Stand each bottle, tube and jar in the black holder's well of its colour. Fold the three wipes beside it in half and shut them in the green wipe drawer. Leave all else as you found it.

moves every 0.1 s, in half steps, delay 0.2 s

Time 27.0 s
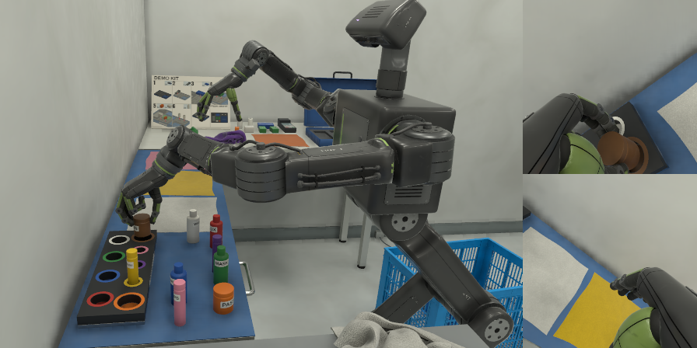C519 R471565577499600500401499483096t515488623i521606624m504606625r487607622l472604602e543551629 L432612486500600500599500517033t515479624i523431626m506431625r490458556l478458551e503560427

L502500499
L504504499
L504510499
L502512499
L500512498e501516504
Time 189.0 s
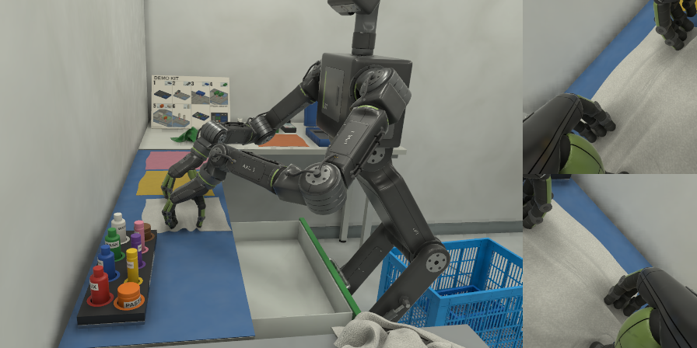C519 R443625559499600500409499459051t515515624i521579626m504583626r487579622l472580610e504587636 L455627516500600500600500493051t515488625i521422625m504422625r487422622l472422609e537578463

Rt501517497i500490499m500491499r500496500l500497500 Lt501495500
Rt501511497i500492499m500491499r500494500l500495500 Lt501499500i500501500r500503500l500503500
Rt500502500i500496500m500493500r500493500l500494500 Lt501491499i500505500m500502500r500506500l500505500
Rt499496501r500494500l500494500 Lt501483497i500509498m500504499l500505500
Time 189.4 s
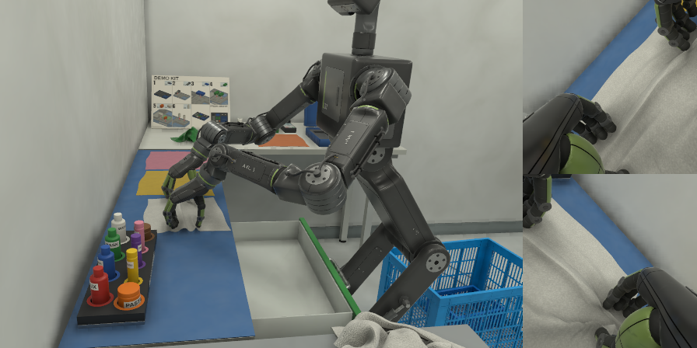C519 R444625559500600500409500459025t516534621i521569624m504578624r487575622l473577609e504587636 L455627516500600500600500493046t515486625i521424626m504426625r487425622l472423609e537578463

Rt499494503i500501501m500496501r500496500l500495500 Lt501480496i500511498m500506499r500504500l500504500
Rt499494503r500497499 Lt501489498m500505499r500504500l500504500
Rt499495502l500498500 Lt500499500i500504500r500504500l500505500
Rr500497500l500497500 Lt500504502m500503501r500505500l500505500
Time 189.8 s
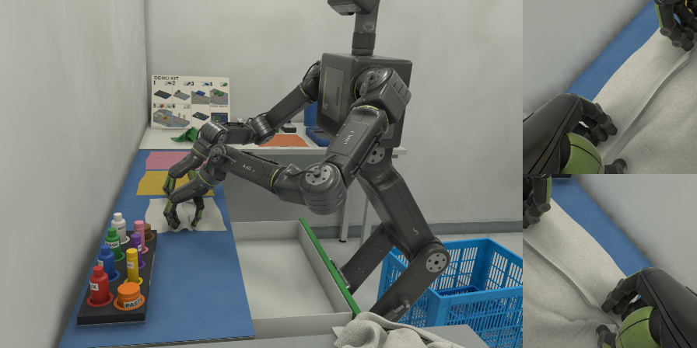C519 R443625559500600500409500459021t516533622i521566624m504573625r487567622l472570609e504587636 L455627516500600500600500493026t515471622i521431624m504430625r487431622l472429609e537578463

Rm500496500 Lt500505502
Rt500498500 Lt500504501r500503500l500503500
Rm500497500 Lm500502500r500503500l501503500
hold
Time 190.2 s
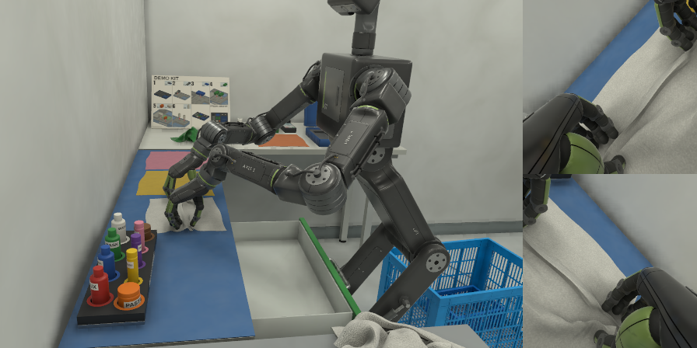C519 R444625559500600500409500459026t515529624i521567625m504573625r487564622l472566609e504587636 L455627516500600500600500493023t516471623i521434624m504433625r487436622l472434609e537578463

Rt501506499i500497500m500495499 Lt500494499i500504500m500504499
Rt501515496i500492498m500493498 Lt501485496i499508498m500506498
Rt502523492i499488497m500491498 Lt502478493i499512497m500508498
Rt502519493i499490497m500492498r500499500l500499500 Lt502482494i500510497m500507498r500502500l500502500
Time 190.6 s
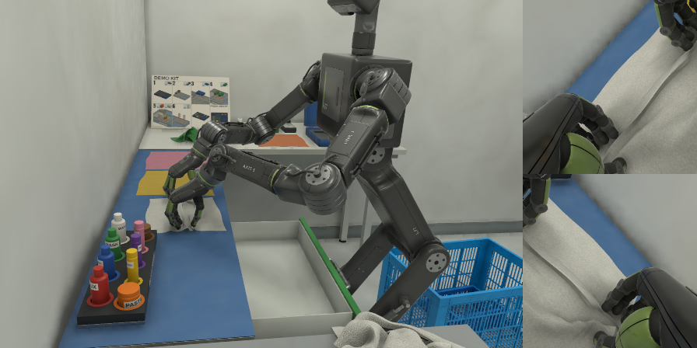C519 R443625559499600500409499459026t515529624i521566625m504572625r487564622l472566609e504587636 L455627516500600500600500493023t516472623i521435624m504434625r488439622l473437609e537578463

Rt501511496i500493498m500494499r500498500l500498500 Li500507498m500505499r500503500l500503500
Ri500493498m501495499r500497500l500497500 Lt501491497i500508498m500504499r500504500l500504500
Rt501508497i500492498r500497500l500497500 Lt501491497i499509498m500504500r500503500
Rt501509497i500491498m500497500r500497500l500497500 Lt501490496r500503500l500503500
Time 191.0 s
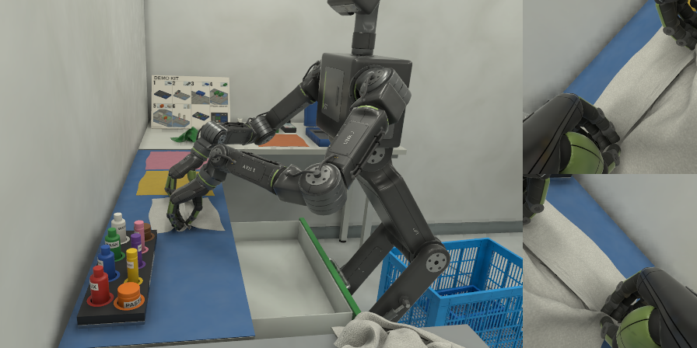C519 R444626559500600500409500459001t516545619i520559623m504563623r487563622l472565609e504587636 L455628516501600500600499493000t517457620i521442623m504442623r488441622l473439609e537578463

Rm500497500 Lt501488496i499511497m500504500r500503500l500503500
Rt501510496i499490497m500496499r500498500l500498500 Lt501487495m500505499r500503500l500503500
Rt501511496i499489497m500495499r500498500l500498500 Lt501486495i500512496r500503500
Rt501511495r500498500 Lt501485494i500513496m501505499r500503500l500503500
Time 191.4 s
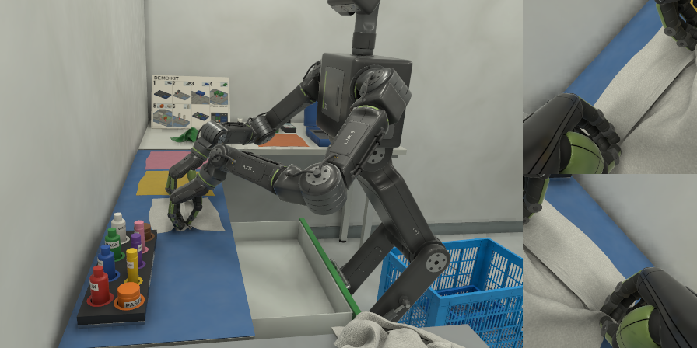C519 R444625559500600500409500459000t517546620i521559624m504561624r487559622l472561609e504587636 L455627516500600500600500493000t516457621i520443624m504445624r487445622l473443609e537578463

Rt501512495i500488496r500498500l500498500 Lm501505498
Rt501510496m500495499r500498500 Lt501486494r500502500l500502500
R501498502t500507498i500491497m500496499l500498500 L501496502t500489496i500511496m500504499r500502500l500502500
R503492503t500505499i499492498m500497499r500498500 L501490502t500492497i500509497m500503499
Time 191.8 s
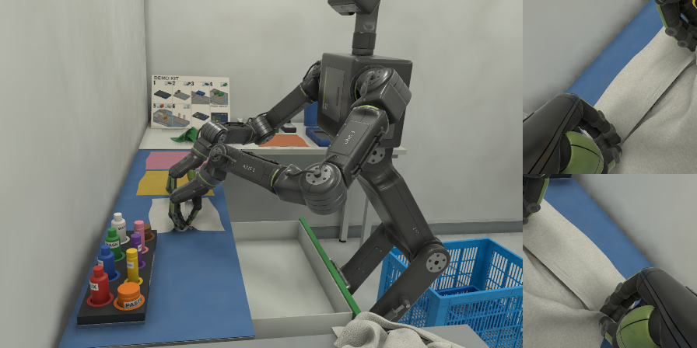C519 R444625559500600500409500459000t517545620i521559625m504560624r487557622l472559609e504587636 L455627516500600500600500493000t517458622i521444625m504447624r487449622l472447609e537578463

R504488501t499503499 L501484502t499494498
R502480500t499502499i499493498l501499500 L502478500t499494498i499508497m500502499
R500474500t500502499m500498500r500499500 L504476501t499495499i499507498
R501474502t500502500m500499500 L502474500t500496499i499506498
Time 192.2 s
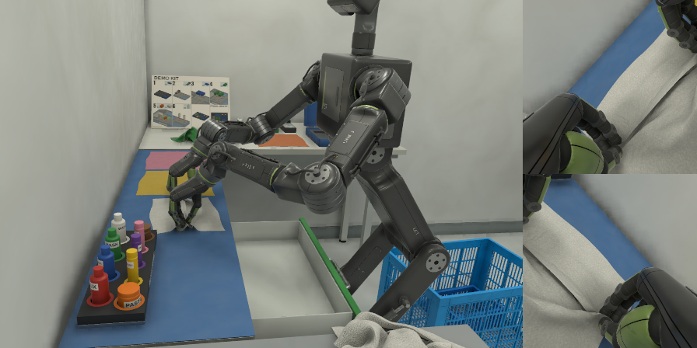C519 R444624559500600500409501459000t516545621i521558625m504558624r487555622l472557609e504587637 L455625516501600500600499493000t517458622i522444625m504447624r487450622l472448609e536578462

R501472502t500501500i500495498l500499500 L502472500
R502472500 L502472500t500496499m500502500r500501500l500501500
R500472500 L502472500
R502476500i500496499 L502476500
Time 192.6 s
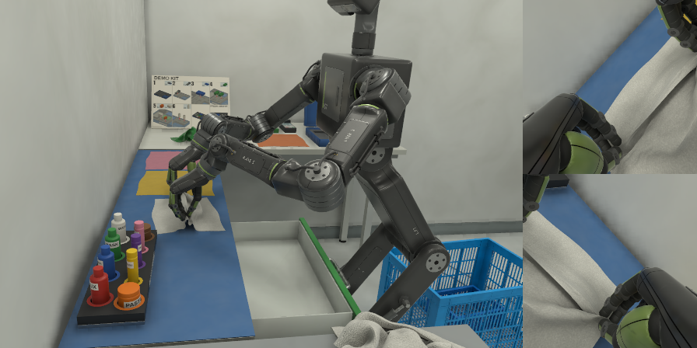C519 R444618560500600500409500459000t516543622i521557625m504557624r487554622l473556609e502585637 L455620516500600500600500493000t516459623i521445625m504447624r487450622l472449609e536576462

R502484500 L502484500
hold
Rr500499500 Li500505499
hold
